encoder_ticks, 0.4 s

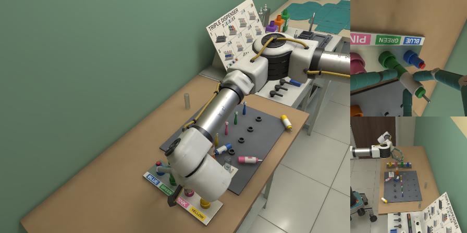R joints 90 27 -99 93 -133 99 -66, 652 -181 946, 49 -52 -70, 47 -52 71, 28, tips 0 -28 199, 15 6 196, -15 7 196. Torso joints 381. Base. Camera 452 269 1610, 25 -70 -67, -96 -24 -11
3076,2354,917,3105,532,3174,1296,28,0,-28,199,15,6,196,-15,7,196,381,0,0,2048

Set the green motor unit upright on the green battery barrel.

3074,2357,920,3106,533,3172,1303,30,0,-29,199,16,6,197,-16,7,197,381,0,0,2048
